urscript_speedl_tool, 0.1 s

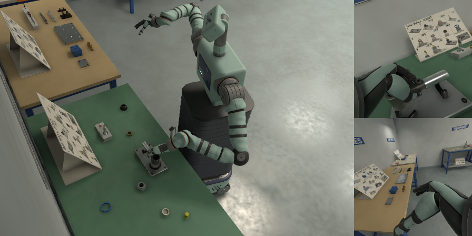R -157 1087 1696, -72 62 -32, -31 13 94, 81, tips 13 -10 103, 18 89 104, 3 90 105. L -31 1344 963, -42 87 25, 77 20 60, 13, tips 12 -27 104, 19 -52 105, 4 -53 105. Base. Camera 2235, 6 74 67, 100 -8 0

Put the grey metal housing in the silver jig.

speedl(in_tool([0.000, 0.000, 0.000, 0.00, 0.00, 0.00]), a=5) # right
rq_move(0) # right
set_thumb([0.000, 0.000, 0.000]) # right
set_index([0.000, 0.000, 0.000]) # right
set_middle([0.000, 0.000, 0.000]) # right
speedl(in_tool([-0.005, 0.005, 0.009, -0.09, 0.04, -0.01]), a=5) # left
rq_move(255) # left
set_thumb([0.000, 0.000, 0.000]) # left
set_index([0.000, 0.000, 0.000]) # left
set_middle([0.000, 0.000, 0.000]) # left
set_base([0.000, 0.000, 0.00])
